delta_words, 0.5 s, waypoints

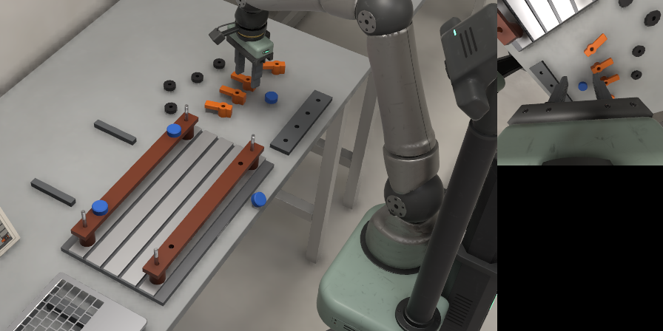R 60 1234 1443, 0 100 0, -61 0 79, 48. Base. Camera 1349, 4 73 68, 100 -5 0

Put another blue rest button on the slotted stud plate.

R right 60 down 57 away 50 cw 8 B500500500
